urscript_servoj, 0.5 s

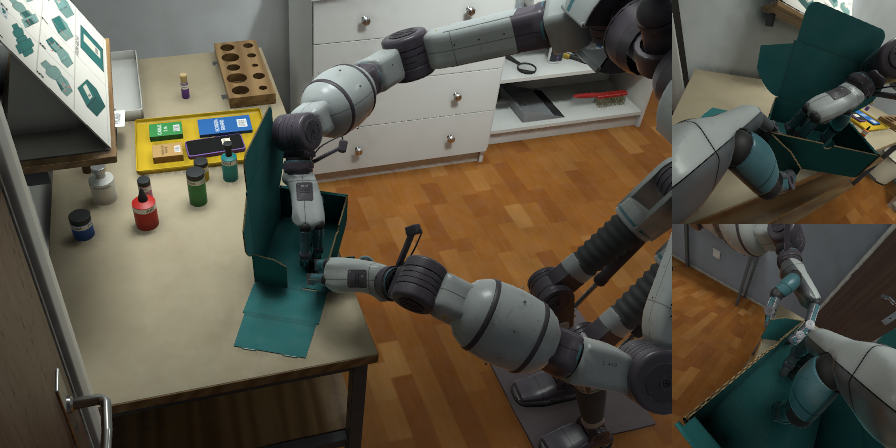R joints 88 34 -67 84 89 -64 -42, 778 -57 822, 0 -1 -100, 15 99 -1, 45, tips 21 24 153, 30 86 153, 6 92 154. L joints 52 32 -28 103 64 -54 35, 733 51 847, -12 -73 -67, -99 17 -1, 40, tips 24 -34 151, 30 -92 155, 6 -97 155. Torso joints 430. Base. Camera 1040 1093 1913, -20 -73 -66, -97 25 2
servoj([1.5428, 0.5975, -1.1652, 1.4582, 1.5535, -1.1185, -0.7393]) # right
rq_move(159) # right
set_thumb([0.021, 0.024, 0.153]) # right
set_index([0.030, 0.086, 0.153]) # right
set_middle([0.006, 0.092, 0.154]) # right
servoj([0.9110, 0.5648, -0.4829, 1.7946, 1.1230, -0.9448, 0.6034]) # left
rq_move(169) # left
set_thumb([0.024, -0.034, 0.151]) # left
set_index([0.030, -0.092, 0.155]) # left
set_middle([0.006, -0.097, 0.155]) # left
set_torso([0.430])
set_base([0.000, 0.000, 0.0000])

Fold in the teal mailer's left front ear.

servoj([1.5271, 0.5944, -1.1635, 1.4473, 1.5573, -1.1013, -0.7577]) # right
rq_move(147) # right
set_thumb([0.022, 0.022, 0.153]) # right
set_index([0.030, 0.094, 0.154]) # right
set_middle([0.006, 0.094, 0.155]) # right
servoj([0.8594, 0.6233, -0.4087, 1.8269, 1.0117, -0.9285, 0.7394]) # left
rq_move(153) # left
set_thumb([0.022, -0.023, 0.153]) # left
set_index([0.030, -0.093, 0.154]) # left
set_middle([0.006, -0.090, 0.153]) # left
set_base([0.000, 0.000, 0.0008])
